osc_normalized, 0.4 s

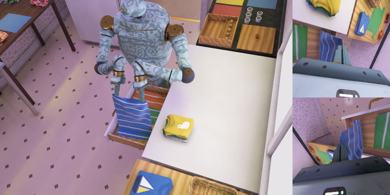R 507 -15 1046, 59 0 -81, -81 0 -59, 2. L 504 160 1044, 57 24 -79, 81 1 59, 2. Base. Camera 1321 652 2279, -54 -30 -79, -36 93 -11

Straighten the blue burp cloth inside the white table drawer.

[-0.156, 0.003, -0.159, -0.001, 0.106, -0.002, 0.92, -0.155, -0.002, -0.163, 0.006, 0.107, 0.000, 0.94, 0.000, 0.000, 0.000]
